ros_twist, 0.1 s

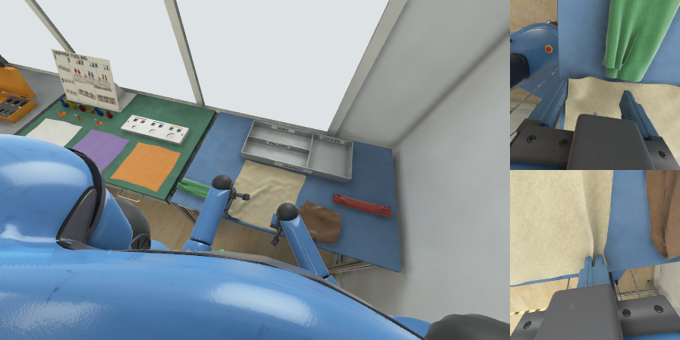R 334 -26 15, 0 0 -100, 1 -100 0, 3. L 367 230 27, 0 0 -100, 100 -4 0, 80. Base. Camera 95 20 898, 49 15 -86, 29 -96 0

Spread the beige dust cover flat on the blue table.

right_twist: {linear: {x: 0.000, y: 0.000, z: 0.000}, angular: {x: 0.00, y: 0.00, z: 0.00}}
right_gripper: {position: 0.001}
left_twist: {linear: {x: -0.002, y: 0.028, z: 0.074}, angular: {x: 0.00, y: -0.01, z: -0.53}}
left_gripper: {position: 0.072}
cmd_vel: {linear: {x: 0.000, y: 0.000}, angular: {z: 0.00}}
